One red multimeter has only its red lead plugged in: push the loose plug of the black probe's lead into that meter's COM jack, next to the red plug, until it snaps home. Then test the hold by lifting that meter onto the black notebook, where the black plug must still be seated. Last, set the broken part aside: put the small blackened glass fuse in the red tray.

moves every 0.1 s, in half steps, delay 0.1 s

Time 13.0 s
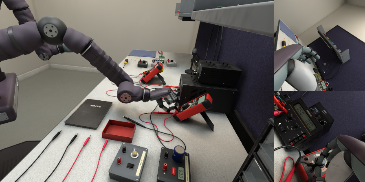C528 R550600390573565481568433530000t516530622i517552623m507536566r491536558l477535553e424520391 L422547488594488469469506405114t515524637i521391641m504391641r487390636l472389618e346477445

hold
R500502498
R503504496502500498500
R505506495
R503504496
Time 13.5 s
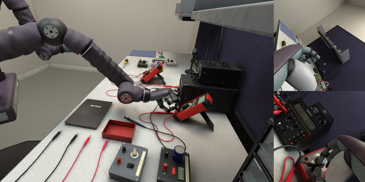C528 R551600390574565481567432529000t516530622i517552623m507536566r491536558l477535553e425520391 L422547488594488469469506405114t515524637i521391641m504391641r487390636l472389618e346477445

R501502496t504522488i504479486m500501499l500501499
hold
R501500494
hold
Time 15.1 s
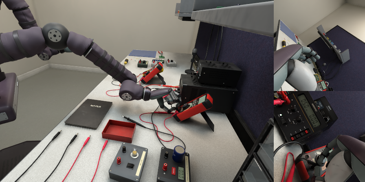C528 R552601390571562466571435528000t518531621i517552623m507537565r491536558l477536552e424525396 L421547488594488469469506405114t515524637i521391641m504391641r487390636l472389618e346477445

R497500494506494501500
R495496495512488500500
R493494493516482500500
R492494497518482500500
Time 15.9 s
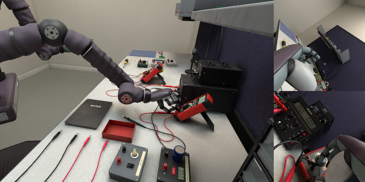C528 R551601390573566481568432529000t518531621i517552623m507537565r491536558l477536552e425521391 L422547488594488469469506405114t515524637i521391641m504391641r487390636l472389618e346477445

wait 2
Rt501522489
R498496500496504500500
R498496500488512503500
R500496502483520506500
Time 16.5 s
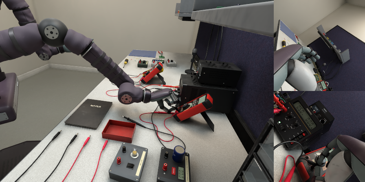C528 R551601389573566481568433529000t518531621i517552623m507537565r491536558l477536552e425521391 L422547488594488469469506405114t515524637i521391641m504391641r487390636l472389618e346477445

R501494506479524507500
R501496508477526509500
R501496508477526509500
R499496508481522508500
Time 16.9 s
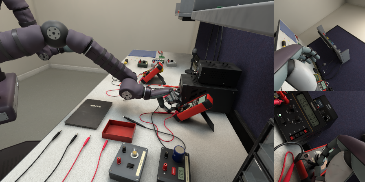C528 R551600389568565465574438527000t518531621i517552623m507537565r491536558l477536552e423523397 L422547488594488469469506405114t515524637i521391641m504391641r487390636l472389618e346477445

R499498504487514506500
hold
hold
hold
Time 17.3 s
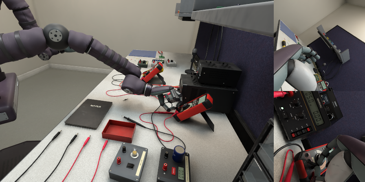C528 R551600389561564453578443525000t518531621i517552623m507537565r491536558l477536552e423526398 L422547488594488469469506405114t515524637i521391641m504391641r487390636l472389618e346477445

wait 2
R498496500502500500500
R498498500504498501500
hold
R500500500
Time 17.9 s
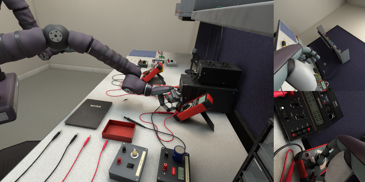C528 R551600389561564454579443525000t518531621i517552623m507537565r491536558l477536552e423526398 L422547488594488469469506405114t515524637i521391641m504391641r487390636l472389618e346477445

hold
R502498500500500498500i505478484
hold
R500498498500498496500
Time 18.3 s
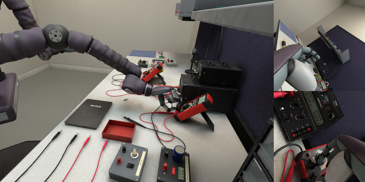C528 R552601389561565455579443525000t517531621i517552623m507537565r491536558l477536552e424526398 L421547488594488469469506405114t515524637i521391641m504391641r487390636l472389618e346477445

R498500498499496492500
R496500499500494486500
R496502497500494484500t501518492i504482488r500501499
R496502497500494484500t500513495i503486491m500501499
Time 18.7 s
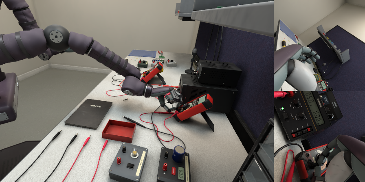C528 R552601389564562456576440526000t517531621i517552623m507537565r491536558l477536552e423527399 L421547488594488469469506405114t515524637i521391641m504391641r487390636l472389618e346477445

R496502499499494488500t500515494i503484490
Rt501517492i504482488m499500500
Rt502520491i503480486m500499501
Rt502522489i503479484
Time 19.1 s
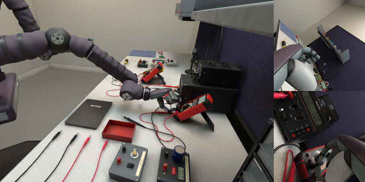C528 R552601389570558458571435529000t516531621i518552623m507538564r491537557l477536552e423529401 L421547488594488469469506405114t515524637i521391641m504391641r487390636l472389618e346477445

hold
hold
R500500498502498500500
R502504498504496501500
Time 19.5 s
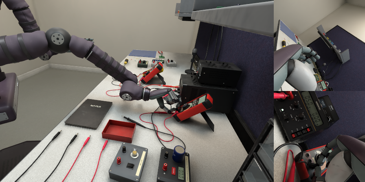C528 R552601389570557458570435529000t516531621i518552623m507537565r491537557l477536552e423529401 L422547488594488469469506405114t515524637i521391641m504391641r487390636l472389618e346477445

R503506496506496501500
R505510495506496503500
R505512495
R505516495502498502500
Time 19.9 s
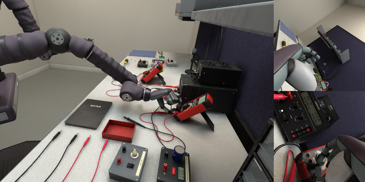C528 R552602389571559461570435529000t516531621i518552623m507537565r491537557l477536552e423529400 L421547488594488469469506405114t515524637i521391641m504391641r487390636l472389618e346477445

R504518498
R503520496
R503522494
R503524494t504521490i504478485
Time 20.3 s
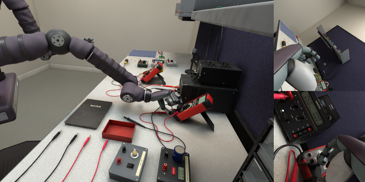C528 R553603389571559462570434529000t515531621i518552623m507537565r491537557l477536552e424531399 L421547488594488469469506405114t515524637i521391641m504391641r487390636l472389618e346477445

R505528493
R503528494
R503528494
R503528494500500504500
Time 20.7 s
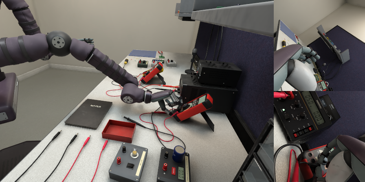C528 R554604389572558462569434529000t514531620i517553623m507537565r491537557l477536552e424533399 L421547488594488469469506405114t515524637i521391641m504391641r487390636l472389618e346477445

hold
hold
hold
R503530494t505523489i505475483
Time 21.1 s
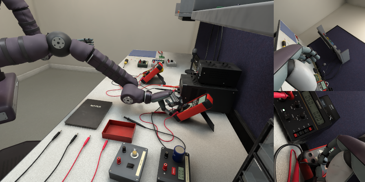C528 R554604389572558463569433529000t514531620i517553623m507537565r491537557l477536552e424533399 L421547488594488469469506405114t515524637i521391641m504391641r487390636l472389618e346477445

R503534492t505524489
R505538491i506475482
R505542491
hold
L502500498
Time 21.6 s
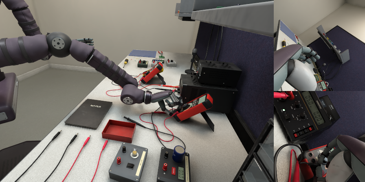C528 R554604389573558463568433529000t514532620i517553622m507537565r491537557l477536552e425534399 L421547488594487469469506405114t515524637i521391641m504391641r487390636l472389618e346477445

hold
hold
R505540489501502510500
R504542487501502512500
R506546485503502512500
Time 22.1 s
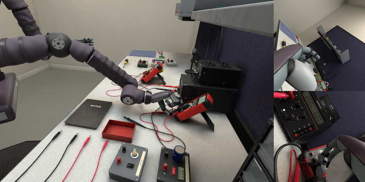C528 R554604389573558463568433529000t514532620i517554622m507537565r491537557l477536552e425534399 L421547488594487469469506405114t515524637i521391641m504391641r487390636l472389618e346477445

R506548485503502512500
hold
R506548485
hold
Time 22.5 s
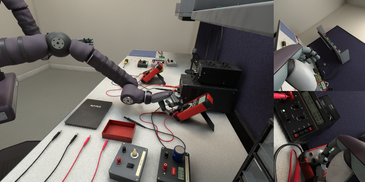C528 R554604389572559464569433529000t514533620i517555622m507537565r491537557l477536552e425533399 L420547488594487469469506405114t515524637i521391641m504391641r487390636l472389618e346477445

hold
R503550479
R501552474
R500554470
R500556466
hold
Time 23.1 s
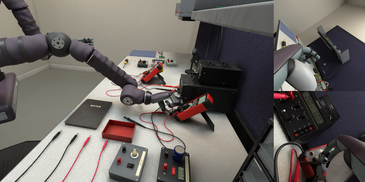C528 R553605389573559465568433529000t514535619i517557622m507537565r491537557l477536552e425533399 L421547489594487469469506405114t515524637i521391641m504391641r487390636l472389618e346477445

L504500498
hold
R502550468
hold
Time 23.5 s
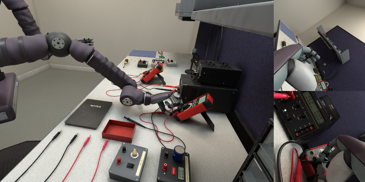C528 R553605388573559465568433530000t514537619i516559621m507537565r491537557l477536552e425533399 L421547489594487469469506405114t515524637i521391641m504391641r487390636l472389618e346477445

hold
R501536476501504506500
R498522486500500502500
R497506492500500502500e497500506
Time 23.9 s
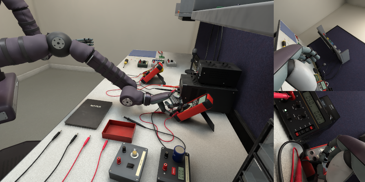C528 R553605388573558465568433530000t514537619i516560621m507537565r491537557l477536552e425533399 L421547489594487469469506405114t515524637i521391641m504391641r487390636l472389618e346477445

R498494498
R498492500
R498492498 L498498498
L498498498
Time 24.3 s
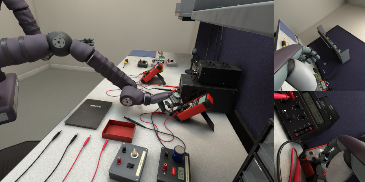C528 R553604388573559465568433530000t514535620i516557623m507537565r491537557l477536552e424532400 L422547488594488469469506405114t515524637i521391641m504391641r487390636l472389618e346477445

R496498499 L496498501
Rt505522487
hold
Rt502512494i503485492 L498500498
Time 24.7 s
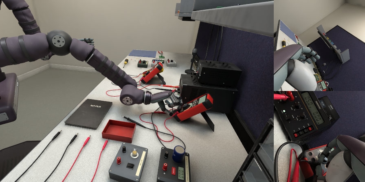C528 R553604388573559465568433530000t515534621i516555623m507537565r491537557l477536552e424531400 L421547488594488469469506405114t515524637i521391641m504391641r487390636l472389618e345477445

R500498498t500500499i500499500
R500496500t500498500i500502500
Rt500497501i500503500
Rt500498501
L498498500
Rt500499500
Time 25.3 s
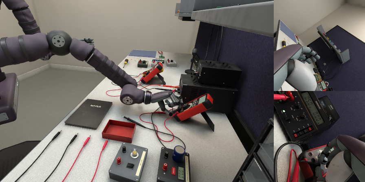C528 R553604389573559465568433530002t514531622i516558623m507537565r491537557l477536552e424531400 L421547488594488469469506405114t515524637i521391641m504391641r487390636l472389618e345477445

hold
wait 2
R485486506
R473472511
R464458517496496502500
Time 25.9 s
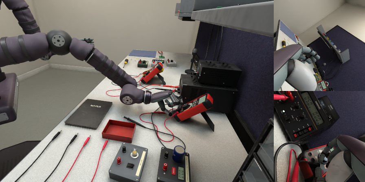C528 R552603389573559465568433530002t514530621i516558623m507537565r491537557l477536552e424531400 L422547488594488469469506405114t515524637i521391641m504391641r487390636l472389618e345477445

R466454516493492505500t501498500m500498506r500498505l500498505
R477458509485484510500t501497500m500499507r500498506l501496507
R490464503478478515500t501497500m500500509r500498506l501497508 L498500500
R498470498474474517500t501498500m500500508r500499507l500499505
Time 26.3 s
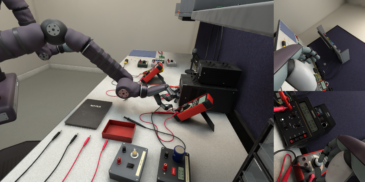C528 R548597391573560466569438537004t515528621i516558623m507536571r491535562l478533557e420522402 L421547488594488469469506405114t515524637i521391641m504391641r487390636l472389618e345477445

R501472496472474520500m500499506r500498506l500500504
R503472494470472520500m500499504r500498505
R505472493470472520500i500499499
R505474493470472520500r500499502
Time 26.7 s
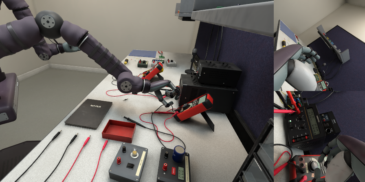C528 R549592391571563467567455559005t516527621i516558623m507535579r491532569l478532562e419514398 L421547488594488469469506405114t515524637i521391641m504391641r487390636l472389618e346477445

R505474495472472520500
R504474498472472520500
R503472496472470520500
R503472496470470522500
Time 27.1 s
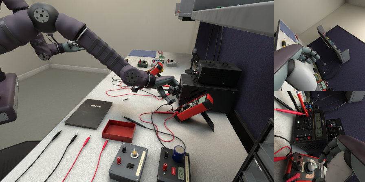C528 R550589390569565468561472574005t516527621i516558623m507535579r491532570l478532562e420509392 L421547488594488469469506405114t515524637i521391641m504391641r487390636l472389618e346477445

R505470495470472520500
R505472495474474517500
R503474496478476515500
R503478496483482512500
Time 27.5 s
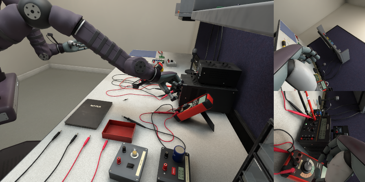C528 R551585389566567467551491586005t516527621i516558623m507535579r491532570l478532562e421505381 L421547488594488469469506405114t515524637i521391641m504391641r487390636l472389618e346477445

R502482498487486508500
R500488500493492505500
hold
hold
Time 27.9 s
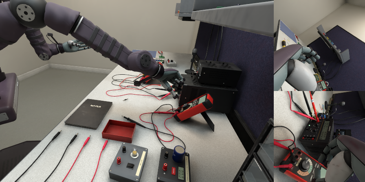C528 R551583389565568467545500589005t516527621i516558623m507535579r491532570l478532562e422503372 L422547488594488469469506405114t515524637i521391641m504391641r487390636l472389618e346477445

R496498500
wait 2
Rt500499501i500502502m499500501
Rt501491510i499509507m499500510r500499505l500499502
Rt500473518i498530516m498514538r499504530l499495518
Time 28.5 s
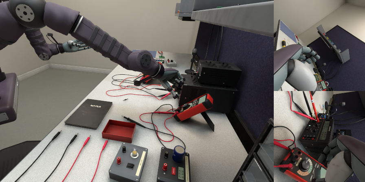C528 R551583389565568468544500590005t516526622i516558623m507535579r491532570l478532562e422503371 L422547488594488469469506405114t515524637i521391641m504391641r487390636l472389618e346477445

Rt502460516i500540515m498547556r497530556l495510549
Rt501461506i505539509m498570547r497570557l491550559
Rt498475498i503518502m499550522r498571533l493576537
Ri504510500m500528503l498562508
